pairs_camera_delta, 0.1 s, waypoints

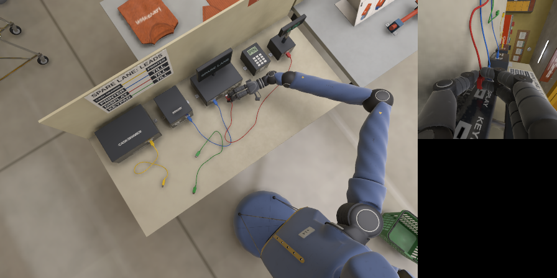R 126 -238 1340, -89 42 19, -22 -2 -97, 2, tips 0 -28 180, 15 -5 165, -15 -1 170. Base. Camera 1339, 1 -17 -99

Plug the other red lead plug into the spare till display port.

position x=-5 y=-8 z=+2 rotation rx=-0.1 ry=-0.5 rz=+0.1 grip=-2 thumb thumb_x=+0 thumb_y=+19 thumb_z=-5 index index_x=+0 index_y=-11 index_z=-8 middle middle_x=+0 middle_y=-10 middle_z=-5 | base forward=+0 left=+0 turn_left=+0.0
